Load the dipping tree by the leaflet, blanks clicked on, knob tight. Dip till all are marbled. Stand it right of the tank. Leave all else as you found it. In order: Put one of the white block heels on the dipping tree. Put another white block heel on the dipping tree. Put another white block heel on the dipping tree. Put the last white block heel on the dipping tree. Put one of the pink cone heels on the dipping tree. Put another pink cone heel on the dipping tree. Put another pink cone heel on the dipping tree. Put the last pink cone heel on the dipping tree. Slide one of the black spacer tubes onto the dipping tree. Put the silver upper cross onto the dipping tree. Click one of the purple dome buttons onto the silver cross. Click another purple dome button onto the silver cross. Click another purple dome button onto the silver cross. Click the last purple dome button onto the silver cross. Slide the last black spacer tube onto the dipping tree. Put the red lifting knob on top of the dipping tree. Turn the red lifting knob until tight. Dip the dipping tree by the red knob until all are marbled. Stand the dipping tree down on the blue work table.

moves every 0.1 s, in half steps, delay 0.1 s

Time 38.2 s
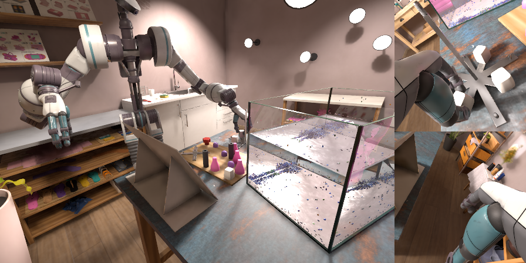C520 R368556412499600501546501411119t521486652i530630654m506630655e272551495 L568606526499600500423499564029t521470653i531420655m506421655e503541649

L500514500t503476494i499514496m500508497
L500528500t505462486i499524491m501513494
L500536500t507451479i498531486m501517492
L500544500t506451479
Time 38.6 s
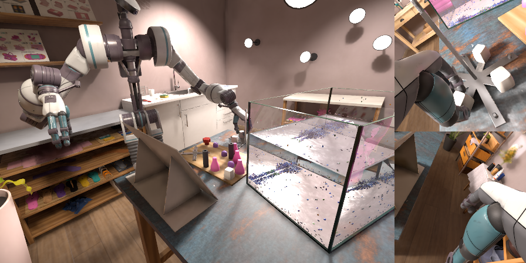C520 R368556413500600501546501411119t521486652i530630654m506630655e272550495 L568608526500600500423500564027t522469653i529422654m505422654e502542648

L499544502t506450479i500531487m501519493
Lm503518493
hold
Li492517492
